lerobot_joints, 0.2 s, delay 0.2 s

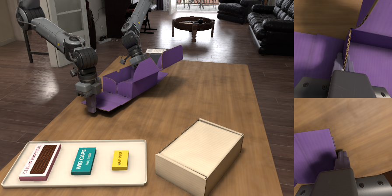R joints -24 -6 8 103 11 -78 -20, 271 -285 37, 1 0 -100, -1 -100 0, 0. L joints 23 37 -102 97 29 -53 78, 298 116 21, 52 -9 -85, 0 -99 10, 6. Torso joints 646. Base. Camera 902 -964 552, -43 77 -46, 87 49 -1
{"right_j1.pos": -24.1, "right_j2.pos": -6.0, "right_j3.pos": 8.1, "right_j4.pos": 103.2, "right_j5.pos": 10.8, "right_j6.pos": -77.9, "right_j7.pos": -20.0, "right_grip.pos": 0, "left_j1.pos": 22.8, "left_j2.pos": 36.6, "left_j3.pos": -102.4, "left_j4.pos": 96.7, "left_j5.pos": 29.2, "left_j6.pos": -53.4, "left_j7.pos": 77.6, "left_grip.pos": 7, "t1.pos": 646.4, "forward.pos": 0.0, "left.pos": 0.0, "turn_left.pos": 0.0}

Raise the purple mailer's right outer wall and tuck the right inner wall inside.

{"right_j1.pos": -26.5, "right_j2.pos": -2.3, "right_j3.pos": 0.8, "right_j4.pos": 110.0, "right_j5.pos": 14.8, "right_j6.pos": -82.9, "right_j7.pos": -16.0, "right_grip.pos": 0, "left_j1.pos": 22.7, "left_j2.pos": 35.4, "left_j3.pos": -102.6, "left_j4.pos": 95.6, "left_j5.pos": 29.3, "left_j6.pos": -55.3, "left_j7.pos": 76.4, "left_grip.pos": 0, "t1.pos": 645.8, "forward.pos": 0.1, "left.pos": 0.0, "turn_left.pos": 0.0}
